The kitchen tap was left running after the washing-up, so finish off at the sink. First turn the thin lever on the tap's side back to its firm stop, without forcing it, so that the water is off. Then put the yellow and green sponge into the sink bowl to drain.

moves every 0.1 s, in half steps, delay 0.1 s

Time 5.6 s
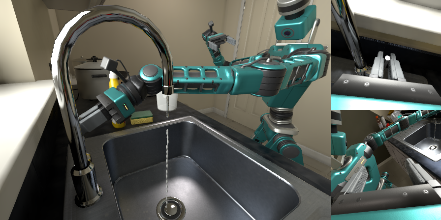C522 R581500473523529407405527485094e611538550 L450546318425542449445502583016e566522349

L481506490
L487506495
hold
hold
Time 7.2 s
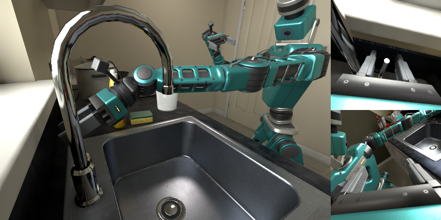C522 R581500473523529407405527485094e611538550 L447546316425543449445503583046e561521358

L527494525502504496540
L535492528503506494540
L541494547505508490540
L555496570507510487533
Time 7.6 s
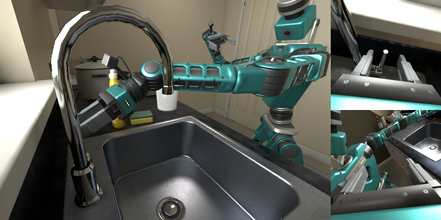C522 R581500473523529407405527485094e611538550 L453545321425546452448503585063e567521347

L559500585508512483500
L555506590508514481500
L544514595510514481500
L540518599510512481500e502492498
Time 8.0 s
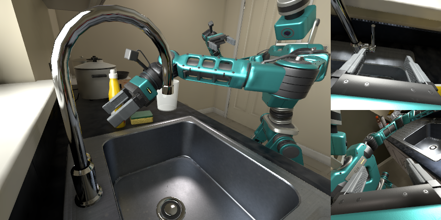C522 R581500473523529407405527485094e611538550 L465545340427558462456504590092e574520338

L536518600508512483500
L531520604508512483500
L525524603508512483500
L521524603508512485500
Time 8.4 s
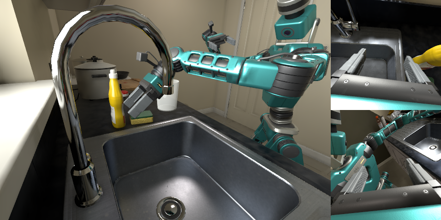C522 R581500473523529407405527485094e611538550 L473550362433569472465503594092e573520339

L517522602507510487500
L511522602507510489500
L504520595505508492500e471500541
L499518586504506496500
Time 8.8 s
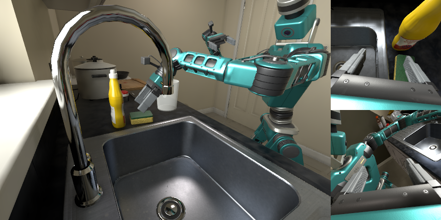C522 R581500473523529407405527485094e611538550 L476555384438576481473501596092e567521346

L492510578502502500500
L485504567500500504500
L487500543499500506500
L494500515
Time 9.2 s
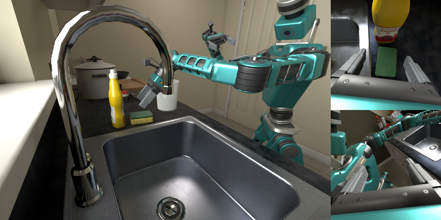C522 R581500473523529407405527485094e611538550 L474557400437575483474501597092e561522357

hold
hold
L494522495
L489544493
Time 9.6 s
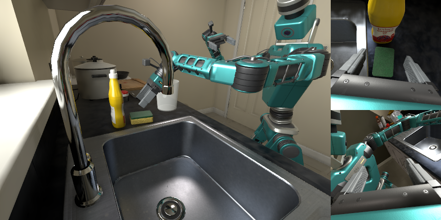C522 R581500473523529407405527485094e611538550 L474557401436575483474500597092e561522358

L490554497
L498550504500500502500
L499544506
L496538504
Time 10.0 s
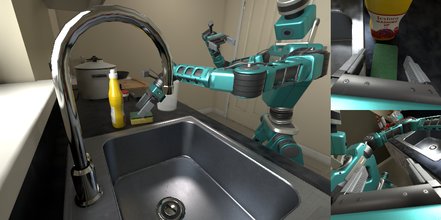C522 R581500473523529407405527485094e611538550 L472568401435574483474500597092e561526359

L494534499
L494526499
L496514500
hold
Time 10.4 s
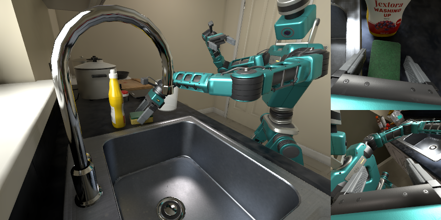C522 R581500473523529407405527485094e611538550 L471575401435574483474500597092e561529360

hold
hold
L500500500500500500460
L500500500500500500460
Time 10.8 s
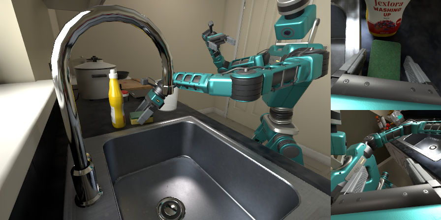C522 R581500473523529407405527485094e611538550 L471575401435574483474500597092e561529360

L500500500500500500460
L500500500500500500460
L500500500500500500466
hold
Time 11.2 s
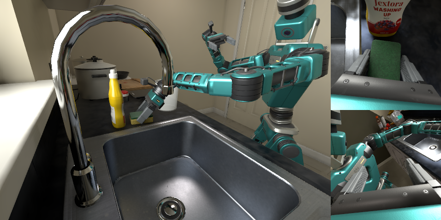C522 R581500473523529407405527485094e611538550 L471575401435574483474500597067e561529360

hold
hold
hold
hold
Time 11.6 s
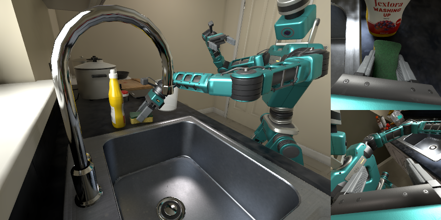C522 R581500473523529407405527485094e611538550 L471575401435574483474500597050e561529360

L511492489
L529478473
L543466454
L555462441
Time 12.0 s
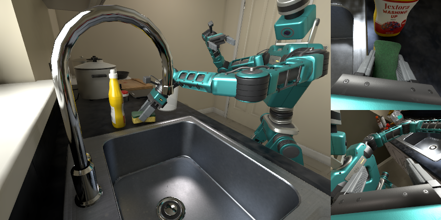C522 R581500473523529407405527485094e611538550 L475572397435574483474500597050e562528356

L555466438
L551476435
L540488450
L519496476
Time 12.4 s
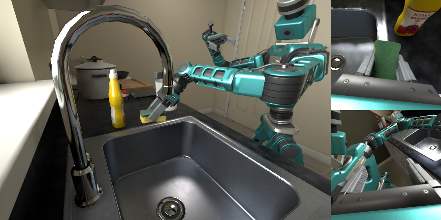C522 R581500473523529407405527485094e611538550 L487565383435574483474500597050e572525341

hold
hold
hold
L516512465
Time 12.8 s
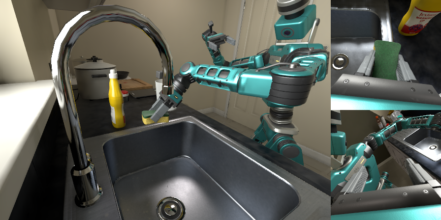C522 R581500473523529407405527485094e611538550 L488565382435574483474500597050e575525338

L530530431
L526556422500498500500
L511576435e531502475
L496592447500500498500
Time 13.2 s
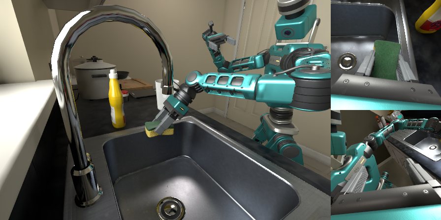C522 R581500473523529407405527485094e611538550 L492574369435574482474500596050e582525331

L491596457
L489598467
L487594474
L490584479
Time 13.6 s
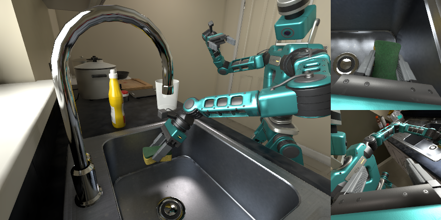C522 R581500473523529407405527485094e611538550 L490595360436575483474500597050e584528330

L494574483
L498564486
L501554488500498500500
L503542490
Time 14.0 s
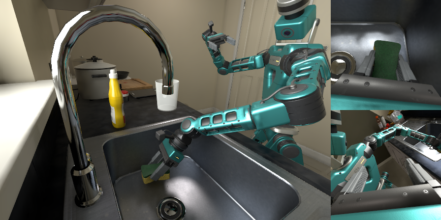C522 R581500473523529407405527485094e611538550 L489611356436575483474500596050e581535334

L505532492
L502518496
hold
hold
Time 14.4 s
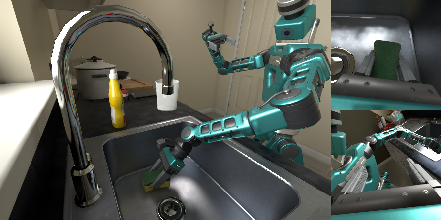C522 R581500473523529407405527485094e611538550 L489617355436575482473500596050e581538335

L500498500500500500535
hold
L500500500
Le496494502
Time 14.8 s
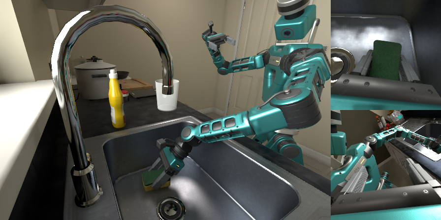C522 R581500473523529407405527485094e611538550 L490617355436575482473500596064e581538335

hold
hold
L500494500
L502468500
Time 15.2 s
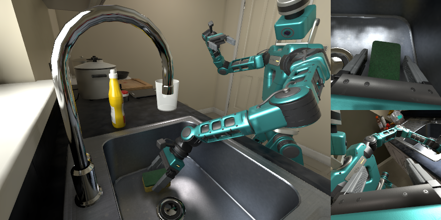C522 R581500473523529407405527485094e611538550 L490617355436575482473500596085e580537336

L504436500
L508412505
L509400507
L515396510
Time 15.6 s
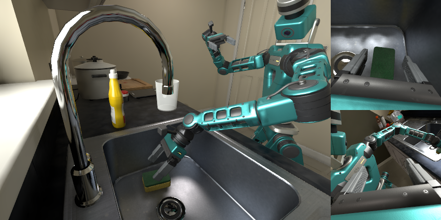C522 R581500473523529407405527485094e611538550 L491601355436575482473500596085e583532331

L517396512
L517404512
L515412510
L513422509
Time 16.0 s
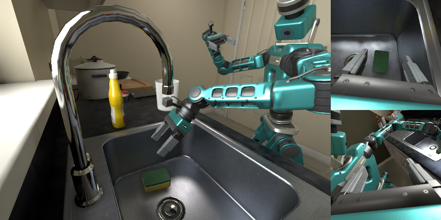C522 R581500473523529407405527485094e611538550 L495579358436575482473500596085e588525326

L511434507
L506462505
hold
hold
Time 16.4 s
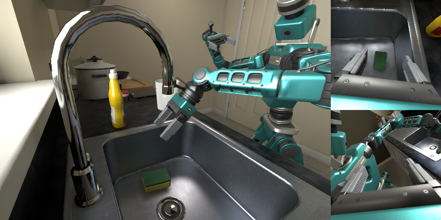C522 R581500473523529407405527485094e611538550 L497568359436575482473500596085e590522325

L500502500
hold
hold
L500500500
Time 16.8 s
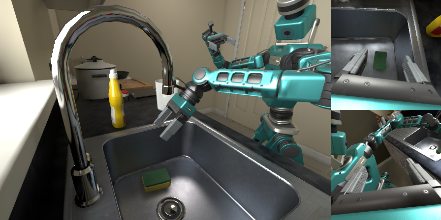C522 R581500473523529407405527485094e611538550 L496568359436575482473500596085e590522325

hold
hold
hold
hold
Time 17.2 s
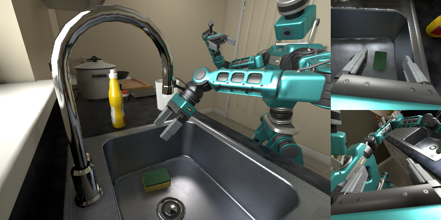C522 R581500473523529407405527485094e611538550 L496568359436575482473500596085e590522325

hold
hold
hold
hold
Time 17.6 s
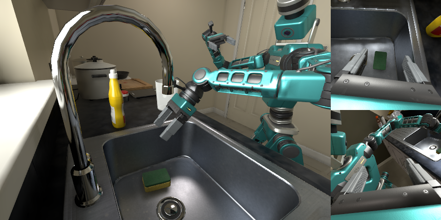C522 R581500473523529407405527485094e611538550 L496568359436575482473500596085e590522325

hold
hold
hold
hold
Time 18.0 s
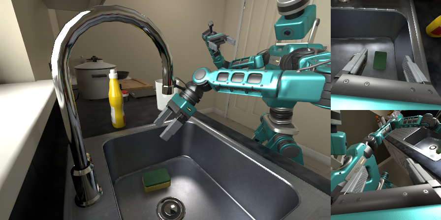C522 R581500473523529407405527485094e611538550 L496568359436575482473500596085e590522325

done
